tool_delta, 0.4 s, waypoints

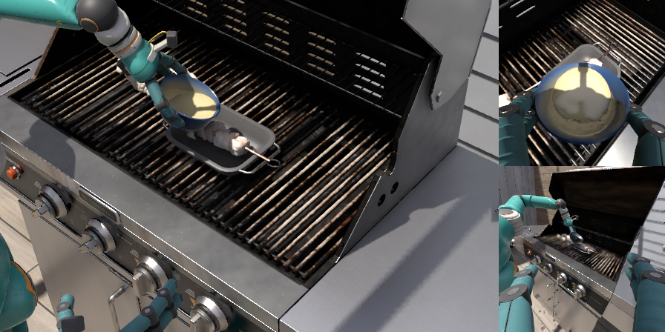R -198 837 658, 15 15 98, 97 -22 -11, 126, tips 0 -75 146, 12 74 147, -12 74 147. L -166 956 1221, 52 85 2, 1 1 -100, 104, tips 0 61 146, 12 -64 147, -12 -57 147. Camera 1078, -2 68 73, 100 4 0

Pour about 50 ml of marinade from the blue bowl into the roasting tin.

R500500500 L505500498500489500485t500463499i500531502m500532499
